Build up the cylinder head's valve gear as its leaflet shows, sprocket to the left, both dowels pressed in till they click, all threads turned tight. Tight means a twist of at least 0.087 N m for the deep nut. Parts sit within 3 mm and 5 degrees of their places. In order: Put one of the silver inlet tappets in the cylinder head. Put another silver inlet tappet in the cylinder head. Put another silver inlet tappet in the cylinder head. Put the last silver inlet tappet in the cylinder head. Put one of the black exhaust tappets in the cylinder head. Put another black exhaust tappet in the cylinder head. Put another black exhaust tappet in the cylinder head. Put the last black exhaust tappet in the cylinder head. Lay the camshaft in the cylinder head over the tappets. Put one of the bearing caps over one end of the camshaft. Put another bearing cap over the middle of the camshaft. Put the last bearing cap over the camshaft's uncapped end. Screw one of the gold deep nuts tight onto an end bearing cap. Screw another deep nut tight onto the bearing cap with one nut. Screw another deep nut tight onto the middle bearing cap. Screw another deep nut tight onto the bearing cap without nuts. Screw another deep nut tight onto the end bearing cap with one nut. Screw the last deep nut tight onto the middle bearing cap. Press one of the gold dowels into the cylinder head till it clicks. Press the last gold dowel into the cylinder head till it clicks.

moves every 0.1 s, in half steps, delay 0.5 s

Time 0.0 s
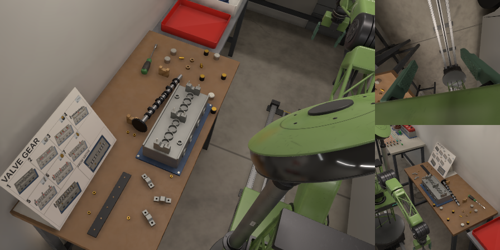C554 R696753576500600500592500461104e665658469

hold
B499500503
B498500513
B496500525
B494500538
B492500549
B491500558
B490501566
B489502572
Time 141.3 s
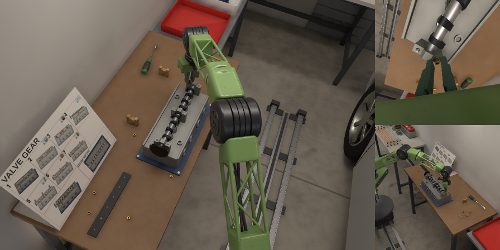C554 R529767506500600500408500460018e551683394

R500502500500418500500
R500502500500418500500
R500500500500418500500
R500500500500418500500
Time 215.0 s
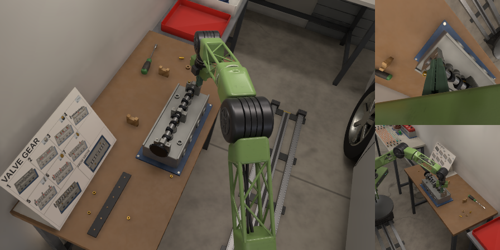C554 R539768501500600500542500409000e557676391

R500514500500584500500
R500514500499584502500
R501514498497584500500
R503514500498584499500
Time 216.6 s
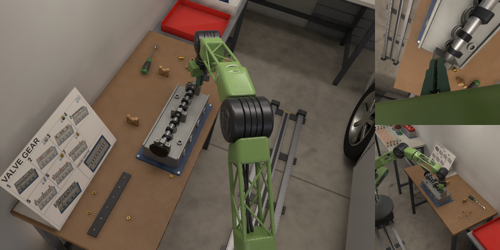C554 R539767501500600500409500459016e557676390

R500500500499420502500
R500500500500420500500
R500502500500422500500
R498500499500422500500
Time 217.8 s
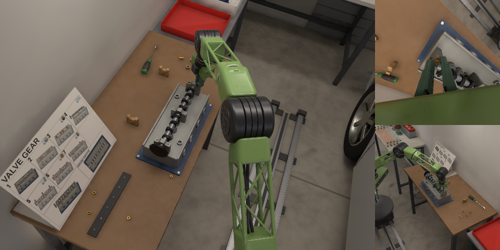C554 R539767501500600500559500419017e557676390

R500500500500422500500
R500502500500420500500
R500500500500420500500
R500500500500420500500
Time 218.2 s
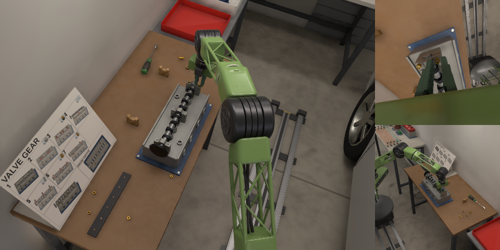C554 R539767501500600500595500467017e557676390

R500500500500420500500
R500500500501420498500
R500500500501420498500
R500500500500420500500
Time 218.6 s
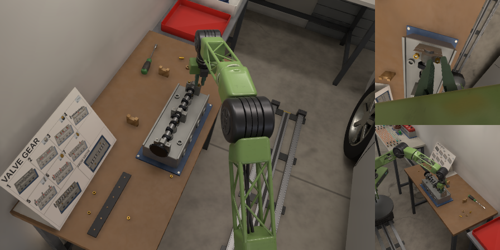C554 R539767501500600500596500527017e557676390

R500500500500422500500
R500500500500422500500
R500500500500420500500
R502502501500432500500
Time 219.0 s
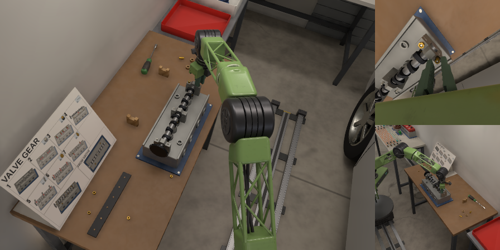C554 R539767501500600500564500577017e557676390

R500500500500464500500
hold
hold
R500500500500500500500
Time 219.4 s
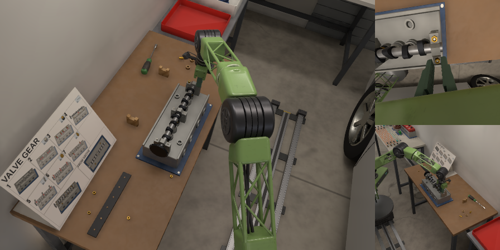C554 R539766501500600500510500600017e557676390

hold
hold
hold
R500500500500494500483
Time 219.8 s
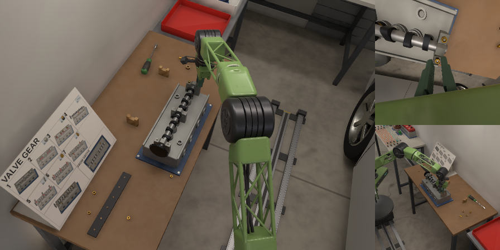C554 R539767501500600500486500599017e557676390

R500500500500466500500
R499500502500438500500
R499500502500424500500
R500502500500420500500
R501502498500422500500
R500506500500448500500
R500512500
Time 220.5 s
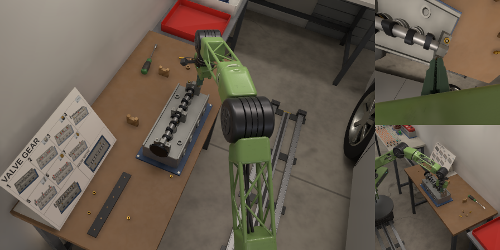C554 R539766501500600500462500593000e557676390

R500512500500522500500
R500506500500560500500
R500508500500578500500
R500508500500582500500
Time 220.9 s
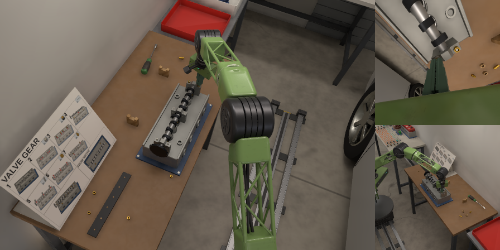C554 R539767501500600500421500562000e557676391

R500508500500582500500
R498510499498582499500
R498510499498582499500
R498510499500582500500
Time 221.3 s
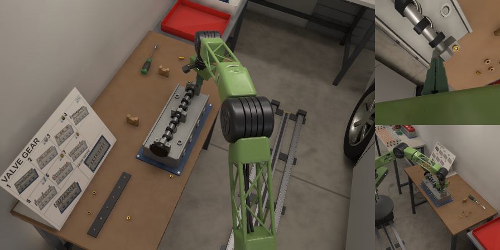C554 R539768501500600500446500584000e557676391

R500510500500582500500
R500512500499582502500
R499512502499582502500
R499512502500582500500
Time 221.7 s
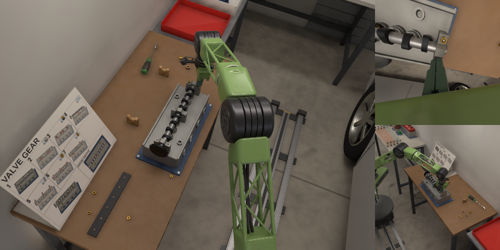C554 R539768501500600500504500600000e557676391

R499512502500582500500
R497512500500582500500
R499512502499582502500
R499512502499582502500
